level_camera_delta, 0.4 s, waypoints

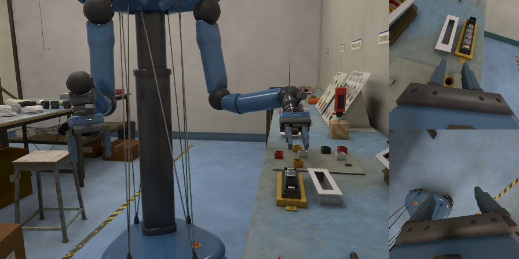R -316 262 986, 14 97 -19, -79 -1 -62, 94. L 320 250 1032, -9 60 -79, -99 0 12, 38. Base. Camera 330, 0 19 98, 100 2 0

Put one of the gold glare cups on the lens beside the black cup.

R500500500 L506526516500498500500 B500500500
